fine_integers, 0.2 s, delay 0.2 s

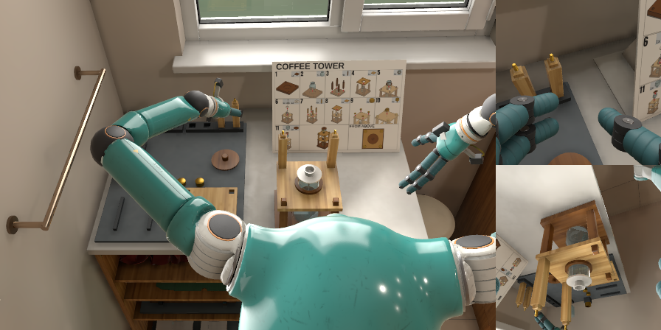R 328 -171 1134, 14 53 -84, -97 24 0, 126, tips 0 -75 146, 12 74 147, -12 74 147. L 641 313 994, 69 -25 -67, -33 -95 1, 32, tips 0 25 146, 12 -24 147, -12 -24 146. Base. Camera -471 96 1971, 67 10 -74, 11 -99 -4
32786,-17131,113353,-16283,20824,4781,12610,0,-7490,14558,1152,7365,14673,-1151,7365,14673,64136,31258,99445,27117,-4443,11912,3203,0,2518,14578,1151,-2418,14669,-1152,-2372,14646,0,0,0

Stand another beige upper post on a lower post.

32756,-17145,113334,-16282,20820,4793,12610,0,-7487,14559,1151,7360,14675,-1151,7360,14675,69151,35270,95972,28378,-490,13021,3227,0,2531,14581,1151,-2410,14673,-1151,-2364,14651,-2,7,0
